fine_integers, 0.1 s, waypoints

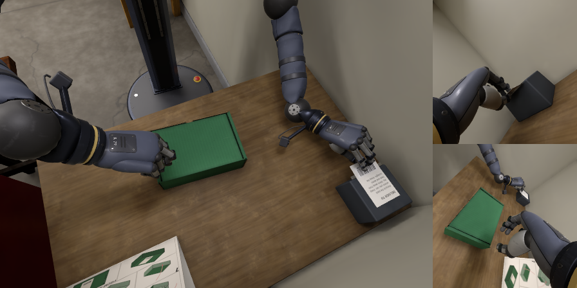R 648 -127 178, 7 3 -100, 14 99 4, 29, tips 15 25 125, 24 69 125, 6 69 125, -10 40 66, -22 39 60. L 797 377 83, 77 48 -42, -47 -4 -88, 0, tips 15 -38 123, 24 -52 126, 6 -50 125, -10 -40 62, -21 -39 56. Base. Camera 829 -73 631, -35 18 -92, 35 94 5
64837,-12745,17848,2144,30617,464,2875,1464,2487,12472,2373,6851,12537,632,6872,12526,-986,3994,6565,-2152,3897,5993,79723,37734,8299,-16709,11801,-5036,0,1533,-3786,12325,2424,-5185,12566,587,-4950,12460,-958,-4023,6194,-2065,-3922,5593,0,0,0

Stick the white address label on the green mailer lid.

64936,-12697,17823,2146,30621,460,2886,1475,2469,12474,2371,6854,12535,630,6876,12523,-999,4056,6653,-2151,3952,5966,79623,37729,8132,-16704,11861,-4929,92,1619,-4913,11932,2204,-4408,12269,545,-4380,12158,-955,-4021,5843,-2077,-3921,5444,-4,-1,-1
